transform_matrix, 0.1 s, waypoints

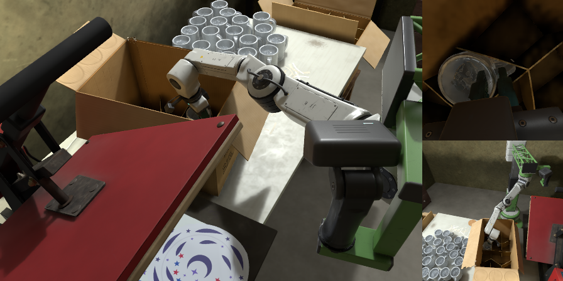R 870 -397 119, -17 -22 -96, -79 61 0, 19. Camera 508 482 1029, 25 -63 -74, -95 -30 -6
matrix: -0.584 -0.793 -0.171 0.870 -0.762 0.609 -0.219 -0.397 0.278 0.002 -0.961 0.119; gripper: 0.019

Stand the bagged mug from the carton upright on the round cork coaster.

matrix: -0.584 -0.793 -0.170 0.869 -0.762 0.609 -0.220 -0.400 0.278 0.000 -0.961 0.111
